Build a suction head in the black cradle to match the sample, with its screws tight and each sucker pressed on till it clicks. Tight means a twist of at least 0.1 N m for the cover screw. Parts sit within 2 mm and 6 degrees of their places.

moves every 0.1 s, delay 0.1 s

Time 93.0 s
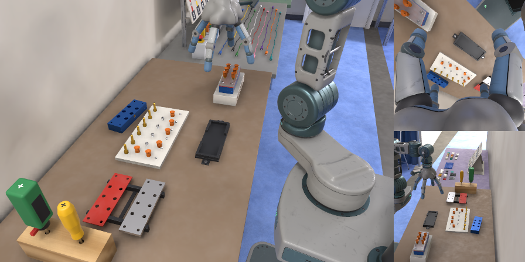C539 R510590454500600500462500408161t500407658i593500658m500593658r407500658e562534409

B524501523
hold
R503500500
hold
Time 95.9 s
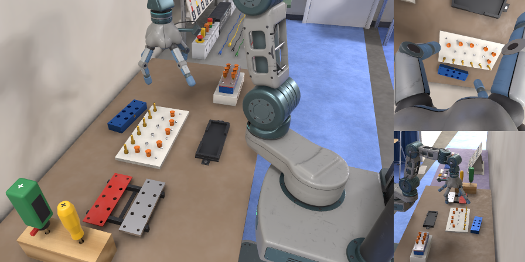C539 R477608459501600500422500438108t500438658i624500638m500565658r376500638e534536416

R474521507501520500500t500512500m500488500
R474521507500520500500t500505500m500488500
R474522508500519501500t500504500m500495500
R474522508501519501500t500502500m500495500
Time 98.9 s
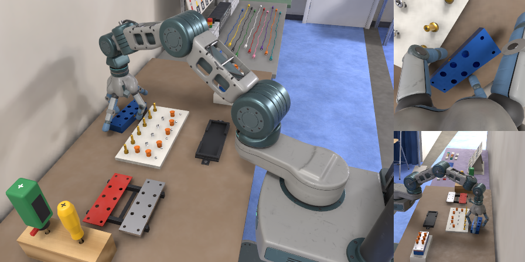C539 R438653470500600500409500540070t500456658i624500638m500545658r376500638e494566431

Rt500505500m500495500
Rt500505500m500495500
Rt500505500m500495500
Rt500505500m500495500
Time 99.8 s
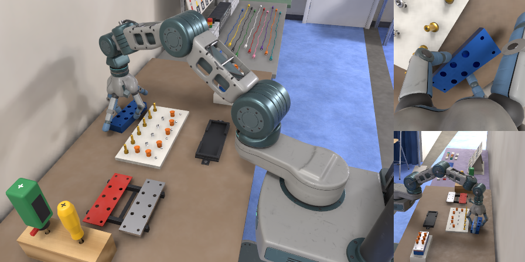C539 R438653470500600500409500540051t500466657i623500639m500535657r377500639e495566431

R500497500t500529485i493500506m500456474r507500506
R501485499500499500500i493500506r507500506
R505471498i493500505r507500505
R518463492500498500500t500528486i493500505r507500505
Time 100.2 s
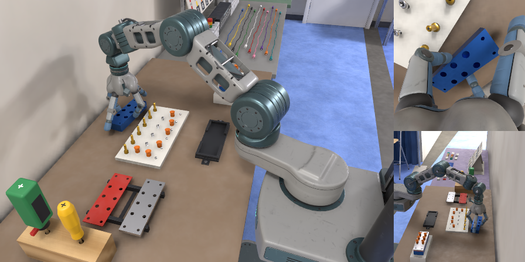C539 R439650470500600500408500540049t500467656i616500645m500535657r384500645e495565430

R532463486
R543474482500498500500i493500504r507500504
R548486480500498499500
R551495479499498499500i494500504r506500503
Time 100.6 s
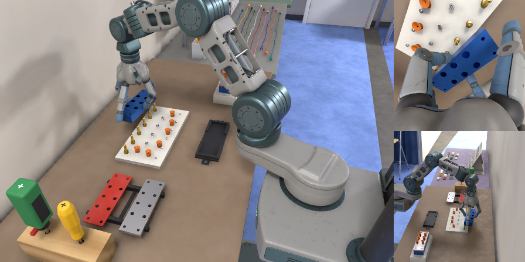C539 R455639463499600501407499537049t500467656i607500651m500535657r393500651e509547423

R550497479499498499500i494500503r506500503
R551497479499497499500i494500503r507500503
R551497479i498500501r507500503
R550497478500498499500i497500501
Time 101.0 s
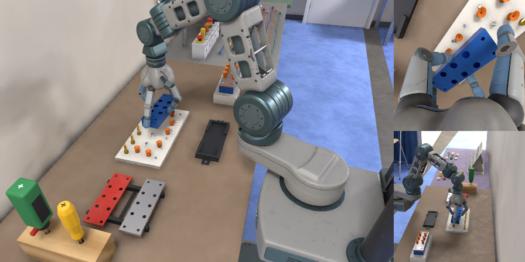C539 R476638454499600500406499534049t500467656i601500654m500535657r400500654e526538415

R550497478500498499500i497500501
R550497478499498499500e542492480
R550498479499498499500
R550501480499498499500
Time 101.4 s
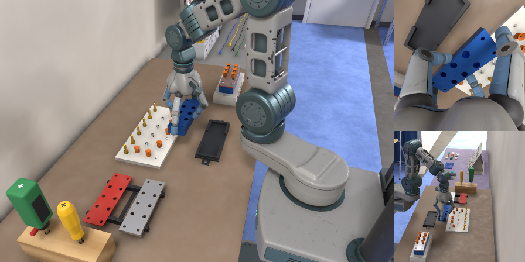C539 R495638446499600500405499531049t500467656i598500655m500535657r403500655e539534407

R546503481499498499500
R530504488500498499500e534501501
R515504495e532500523
R509504497e524499525
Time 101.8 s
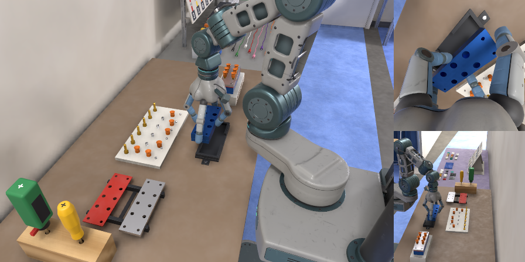C539 R511641440500600501404500528049t500467656i598500655m500535657r403500655e558534404

R507504495499500500500e514500514
R506503495e508500507
R506504497e507500508
R507505498500499500500t500528487m500455473e507500510
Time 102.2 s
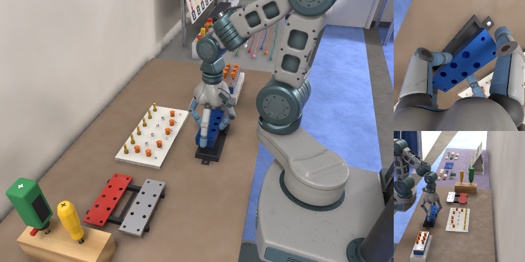C539 R514643438500600500404500528049t500467656i598500655m500535657r403500655e563534409

R505507498e504501511
R502509499e499501510
R500506500
hold
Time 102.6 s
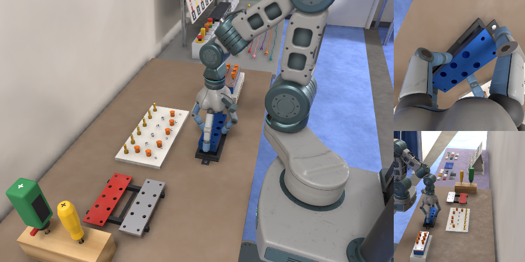C539 R515647438500600500404500528049t500467656i598500655m500535657r403500655e563534413

hold
hold
hold
R501499499501500501500
R502501498e506500503
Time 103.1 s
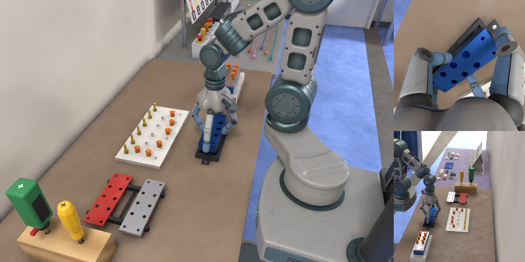C539 R515647438500600501404500528049t500467656i598500655m500535657r403500655e563534413

R501501498501500501500e504500505
R500501500e501500505
R500502500e499501504
R500502499e499501503
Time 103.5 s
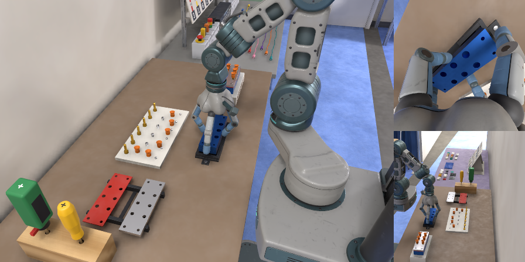C539 R516649437499600501404499528049t500467656i598500655m500535657r403500655e564534414

R500501500e500502503
R500501500e500501503
Re500501502
hold
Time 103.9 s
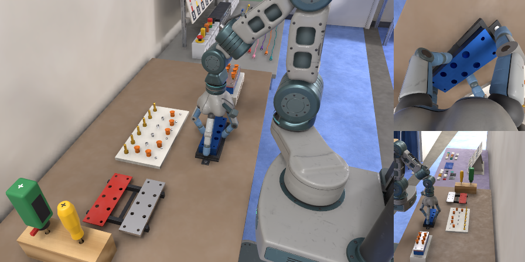C539 R516650437499600501404499528049t500467656i598500655m500535657r403500655e563534416

hold
R500500500
R500503500
hold
hold
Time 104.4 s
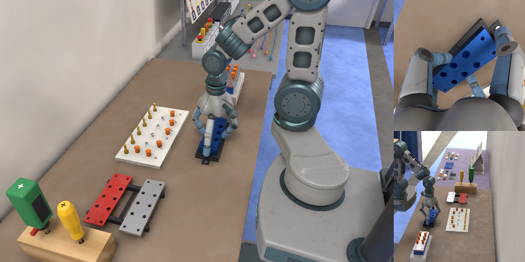C539 R516651437499600501404499528049t500467656i598500655m500535657r403500655e562534416

hold
R500500499t500521491m500464481
Rt500507498m500487496
Rt500499500m500501500
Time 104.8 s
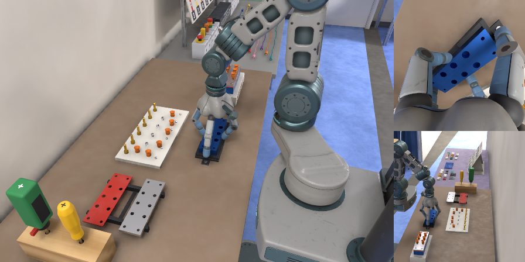C539 R516652437499600501404498528051t500466657i598500655m500535657r403500655e562534417

Rt500497500m500503500
Rt500495500m500505500
Rt500489500i512500493m500510499r488500494
Rt500490501i515500491m500509500r485500492
Ri519500488m500506500r481500489
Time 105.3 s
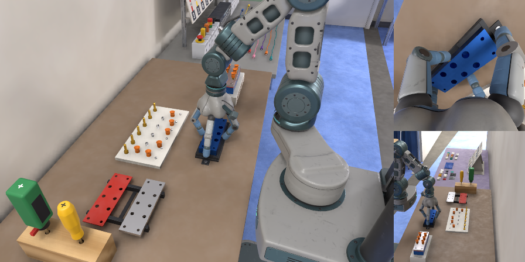C539 R516651437499600501404498528066t500458657i602500653m500543657r398500653e562534417

Ri516500489r486500490
Ri511500492r487500490
R500498501i508500494
R500491501e510501500
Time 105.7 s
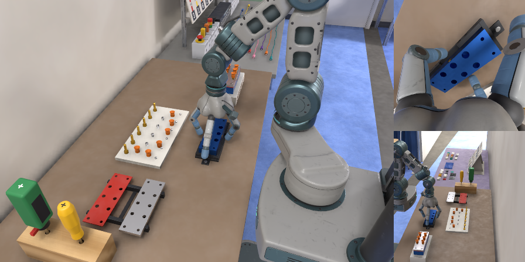C539 R516651437499600501404499528074t500454658i620500641m500546657r380500642e562534416

R500484500r498500498e517500499
R501482500i501500499r499500499e517500498
R501485500
R500492500
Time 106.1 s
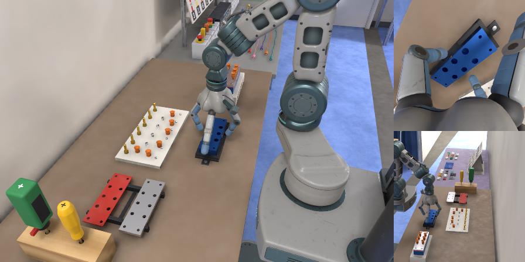C539 R516645437499600502404498528074t500454658i624500638m500546657r376500639e568534416

R500497500
hold
hold
R486498497500494500500t500512500m500488500
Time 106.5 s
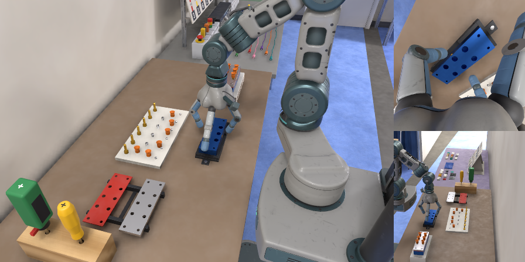C539 R516644437499600501404499528074t500454658i624500638m500546657r376500638e569534415

R472497493500487499500
R462497491500483499500t500512500m500488500
R460496490500482500500t500513500m500488500
R459495490500481500500t500512500m500488500
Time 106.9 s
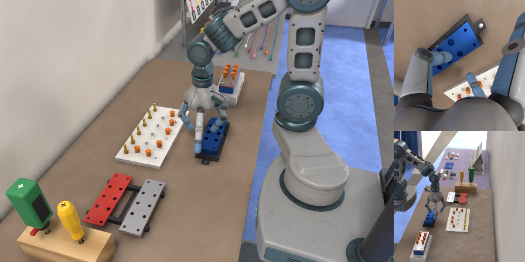C539 R502642434499600501400499506047t500468658i624500638m500533657r376500638e558535417

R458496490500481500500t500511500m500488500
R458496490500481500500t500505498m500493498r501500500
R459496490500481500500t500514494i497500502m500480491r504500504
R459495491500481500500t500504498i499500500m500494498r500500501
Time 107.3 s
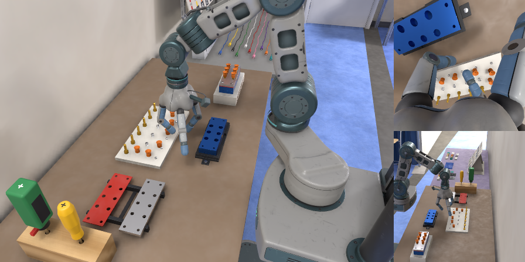C539 R484641430500600501403500478022t500480656i623500639m500520656r377500639e544537417

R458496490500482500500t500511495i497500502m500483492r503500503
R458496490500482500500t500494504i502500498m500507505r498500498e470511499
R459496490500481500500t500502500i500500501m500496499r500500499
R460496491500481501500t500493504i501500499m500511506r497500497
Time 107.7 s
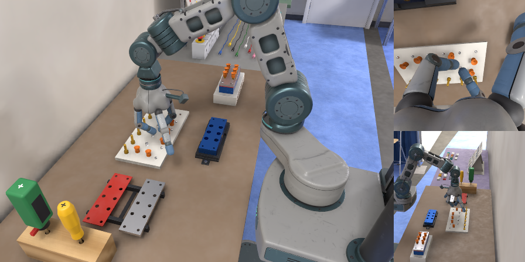C539 R469639426501600501411501455009t500484655i622500639m500512653r378500640e533540416

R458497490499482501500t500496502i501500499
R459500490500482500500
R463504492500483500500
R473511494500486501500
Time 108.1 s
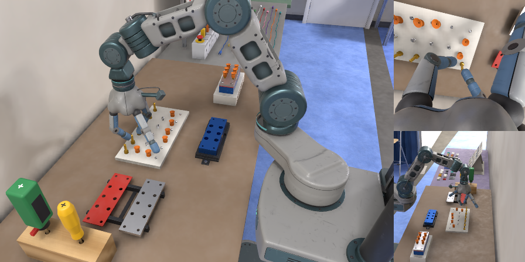C539 R452638422501600500426501433022t500480658i624500638m500520657r376500638e519545414

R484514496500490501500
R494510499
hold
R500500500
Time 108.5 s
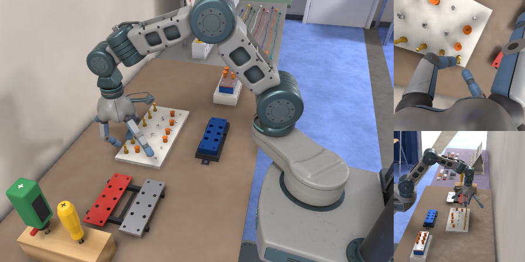C539 R446643421501600500435500424022t500479658i624500638m500521658r376500637e511549413

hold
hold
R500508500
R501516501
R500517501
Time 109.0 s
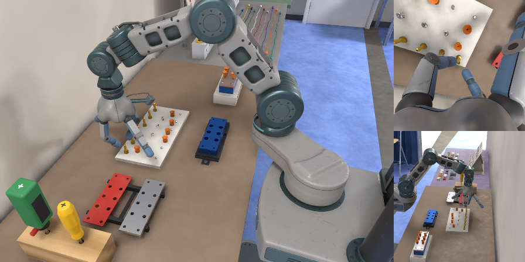C539 R446645421500600500435500424022t500479658i624500638m500521658r376500637e510550414

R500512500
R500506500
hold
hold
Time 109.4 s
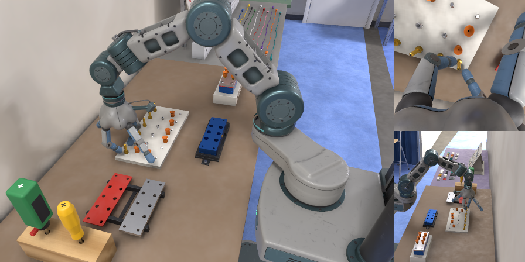C539 R446649421500600500435500424022t500479658i624500638m500521658r376500637e509551414

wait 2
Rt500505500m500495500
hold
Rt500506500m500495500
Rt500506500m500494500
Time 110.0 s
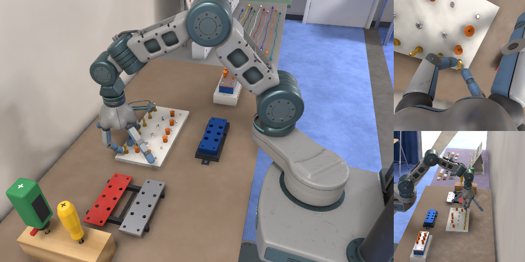C539 R446649421500600500435500424015t500484658i624500638m500517658r376500637e509551414

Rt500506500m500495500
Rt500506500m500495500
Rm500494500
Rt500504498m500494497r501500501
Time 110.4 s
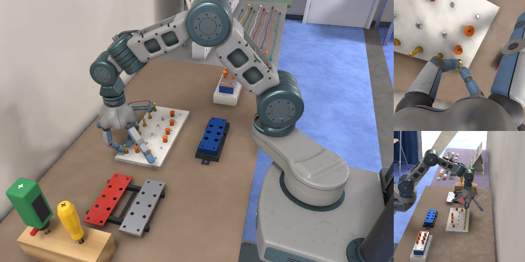C539 R446649421500600500435500424005t500489658i624500638m500513658r376500637e509551414

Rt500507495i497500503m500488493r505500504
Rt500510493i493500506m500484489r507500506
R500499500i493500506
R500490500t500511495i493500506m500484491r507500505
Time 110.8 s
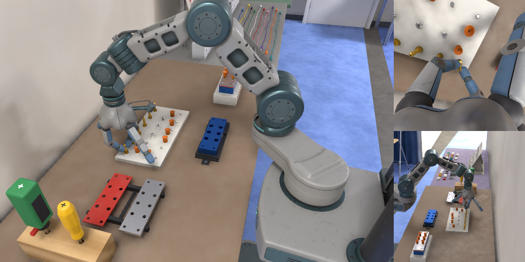C539 R446649421500600500435500424003t500490657i622500640m500512658r379500640e509551414

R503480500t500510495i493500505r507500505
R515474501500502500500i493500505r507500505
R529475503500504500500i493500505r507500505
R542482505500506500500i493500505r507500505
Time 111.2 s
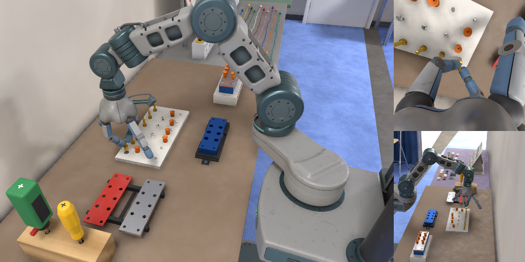C539 R450641421500600500433500426003t500490657i612500648m500512657r388500647e517546414

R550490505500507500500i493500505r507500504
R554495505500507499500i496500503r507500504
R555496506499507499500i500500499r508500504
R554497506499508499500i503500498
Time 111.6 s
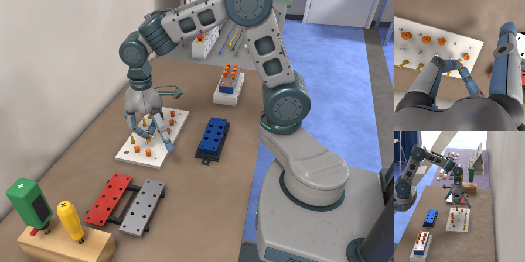C539 R470637423499600501426500433003t500490657i606500653m500512657r396500652e537538415

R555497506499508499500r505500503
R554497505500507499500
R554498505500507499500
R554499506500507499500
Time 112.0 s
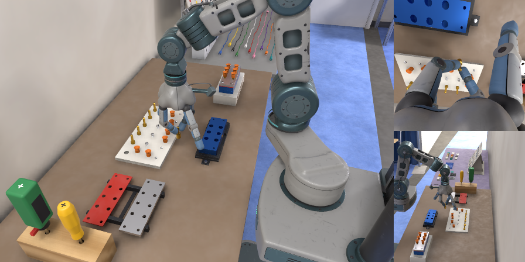C539 R490636426499600500420499440003t500490657i608500651m500512657r401500655e553535415

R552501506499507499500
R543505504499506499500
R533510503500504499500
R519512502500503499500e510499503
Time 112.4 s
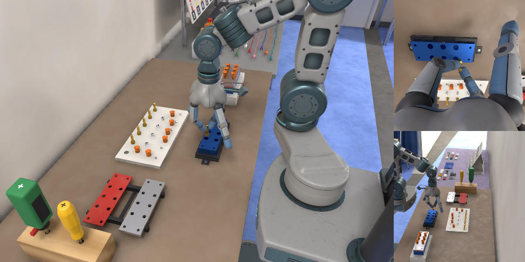C539 R513637428499600500414499449003t500490657i608500651m500512657r402500655e574534413

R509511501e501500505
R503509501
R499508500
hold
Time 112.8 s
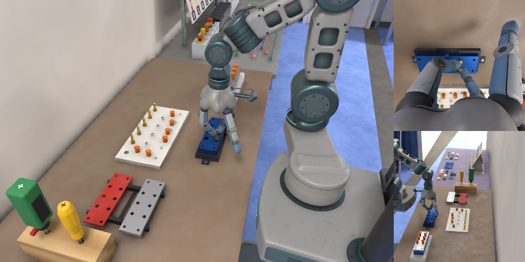C539 R517641429500600500413500451003t500490657i608500651m500512657r402500655e574534415

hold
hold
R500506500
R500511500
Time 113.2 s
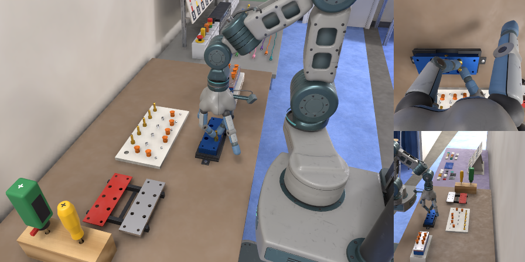C539 R517643428500600500413500451003t500490657i608500651m500512657r402500655e572534415

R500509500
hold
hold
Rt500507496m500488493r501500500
